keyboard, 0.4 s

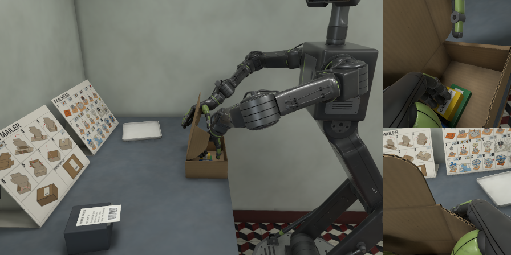R 12 469 1236, -20 72 -67, -95 1 30, 96, tips 15 -11 123, 21 106 124, 4 106 126, -12 107 122, -28 101 104. L 71 552 1111, 14 98 12, 77 -4 -64, 50, tips 15 -14 124, 21 -79 125, 4 -79 124, -11 -79 121, -27 -81 109. Base. Camera 605, -1 36 93, 100 2 0

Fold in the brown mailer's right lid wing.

R> d5 f11 w39 k12 q10 x1 thumb 0 -1 0 L> d1 w1 z10 ring -1 -1 1
